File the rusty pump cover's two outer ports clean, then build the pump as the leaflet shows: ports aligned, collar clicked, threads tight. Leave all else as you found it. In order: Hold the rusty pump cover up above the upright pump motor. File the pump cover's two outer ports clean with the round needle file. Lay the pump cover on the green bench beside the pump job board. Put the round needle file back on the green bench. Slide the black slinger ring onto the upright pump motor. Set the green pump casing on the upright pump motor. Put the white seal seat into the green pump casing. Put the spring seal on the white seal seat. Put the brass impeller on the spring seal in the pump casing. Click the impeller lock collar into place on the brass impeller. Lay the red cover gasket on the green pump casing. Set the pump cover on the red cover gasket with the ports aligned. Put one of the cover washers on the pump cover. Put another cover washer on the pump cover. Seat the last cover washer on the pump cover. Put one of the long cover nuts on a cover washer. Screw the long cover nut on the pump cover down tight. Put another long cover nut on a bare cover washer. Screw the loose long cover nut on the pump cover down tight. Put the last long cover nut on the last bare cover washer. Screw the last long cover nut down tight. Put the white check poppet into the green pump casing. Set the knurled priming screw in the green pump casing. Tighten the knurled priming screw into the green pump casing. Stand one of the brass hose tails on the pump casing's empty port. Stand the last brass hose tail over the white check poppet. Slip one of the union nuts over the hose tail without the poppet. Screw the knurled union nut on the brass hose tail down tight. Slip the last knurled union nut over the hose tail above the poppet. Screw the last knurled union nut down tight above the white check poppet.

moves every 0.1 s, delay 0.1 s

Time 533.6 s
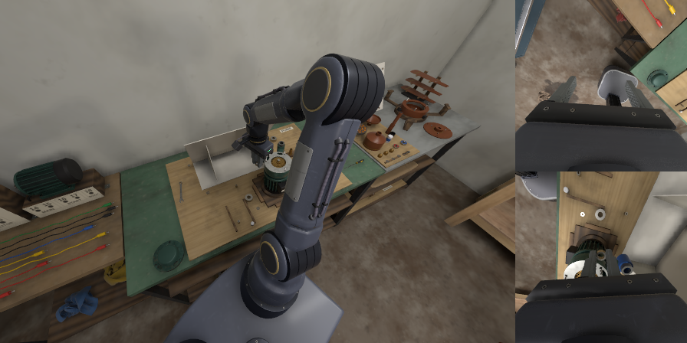C551 R505641377500600500429500571018e534538319 L347620243501600500548499588092e422539238 E454552

R542491511500505500500
R536497509500504500500
R526499506500503499500
R514499503500502499500
hold
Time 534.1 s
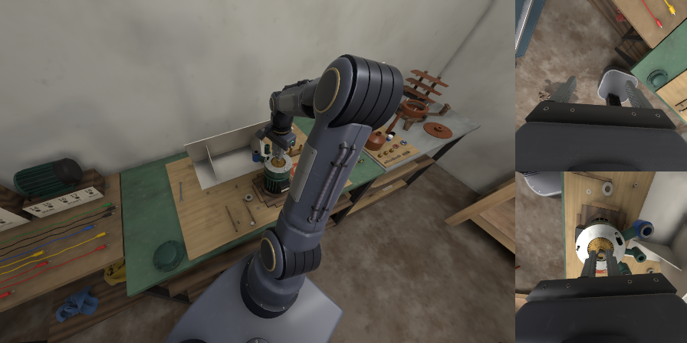C551 R521638382500600500434500575018e536538317 L347620243501600500548499588092e422539238 E454552

hold
hold
hold
R502509501
R504517503
R504517502
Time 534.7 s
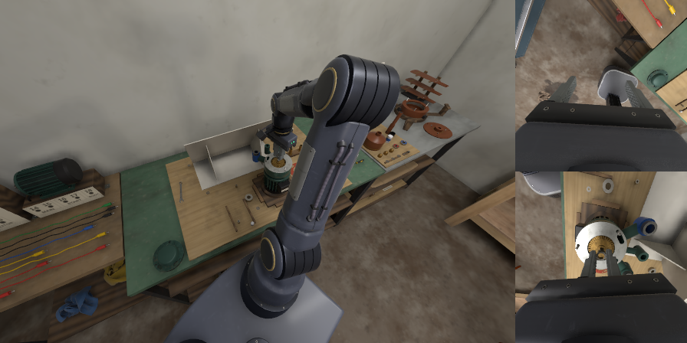C551 R522642383500600500434500575018e535538320 L347620243501600500548499588092e422539238 E454552

R502511500
R501507499
R501505499
hold
hold
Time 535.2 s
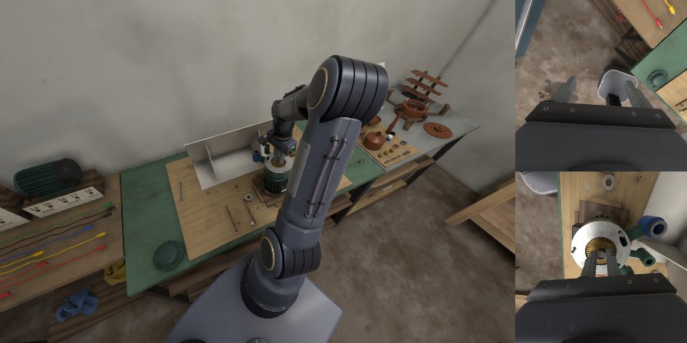C551 R523646383500600500434500575018e534539322 L347620243501600500548499588092e422539238 E454552

hold
R500502499
R500505499
R501507499
R501509499
R501511499
